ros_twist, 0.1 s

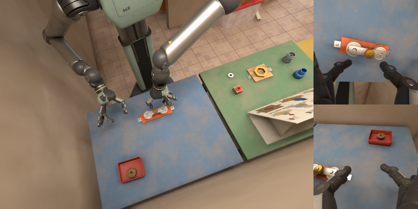R 424 -323 147, 82 7 -57, 8 -100 0, 62, tips 0 -41 145, 23 102 129, 0 39 146, -23 99 132. L 458 -108 126, 7 -20 -98, 1 -98 20, 59, tips 0 39 145, 23 -101 131, 0 -37 147, -23 -100 131. Base. Camera 799 -196 903, -40 9 -91, 45 88 -11

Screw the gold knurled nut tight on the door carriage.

right_twist: {linear: {x: 0.000, y: 0.000, z: 0.000}, angular: {x: 0.00, y: 0.00, z: 0.00}}
right_gripper: {position: 0.063}
right_thumb: {thumb_x: 0.000, thumb_y: 0.000, thumb_z: 0.000}
right_index: {index_x: 0.000, index_y: 0.000, index_z: 0.000}
right_middle: {middle_x: 0.000, middle_y: 0.000, middle_z: 0.000}
right_ring: {ring_x: 0.000, ring_y: 0.000, ring_z: 0.000}
left_twist: {linear: {x: -0.011, y: 0.115, z: 0.091}, angular: {x: -0.98, y: -0.25, z: -0.03}}
left_gripper: {position: 0.060}
left_thumb: {thumb_x: 0.000, thumb_y: 0.000, thumb_z: 0.000}
left_index: {index_x: 0.000, index_y: 0.000, index_z: 0.000}
left_middle: {middle_x: 0.000, middle_y: 0.000, middle_z: 0.000}
left_ring: {ring_x: 0.000, ring_y: -0.024, ring_z: -0.011}
cmd_vel: {linear: {x: 0.000, y: 0.000}, angular: {z: 0.00}}
